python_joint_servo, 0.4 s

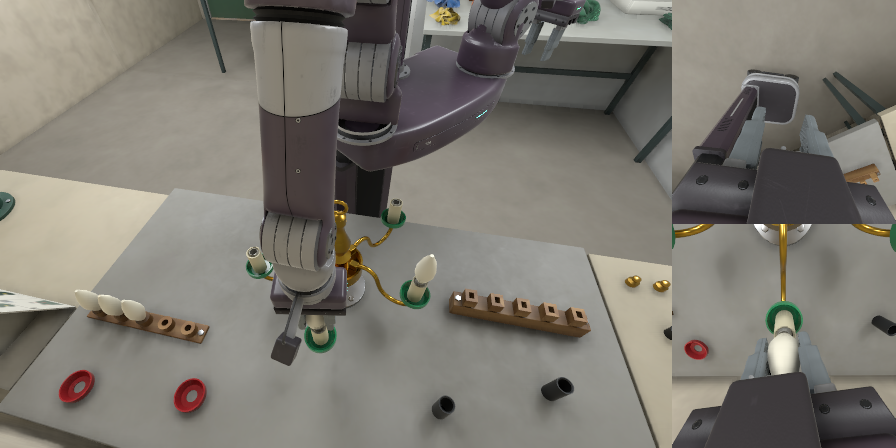R joints 52 22 33 105 -1 22 168, 259 -449 203, -3 2 -100, 64 77 0, 33. L joints 87 -19 37 124 0 38 0, 72 411 330, 0 0 -100, 100 -5 0, 42. Torso joints 830. Base. Camera 445 -539 670, -52 38 -76, 61 79 -3
right.servo_j([0.915, 0.379, 0.574, 1.835, -0.014, 0.387, 2.936])
right.gripper.move(0.033)
left.servo_j([1.514, -0.326, 0.647, 2.168, -0.004, 0.656, 0.007])
left.gripper.move(0.042)
torso.move(0.830)
base.move(0.000, 0.000, 0.000)

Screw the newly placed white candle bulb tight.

right.servo_j([0.915, 0.379, 0.575, 1.836, -0.015, 0.386, 2.935])
right.gripper.move(0.046)
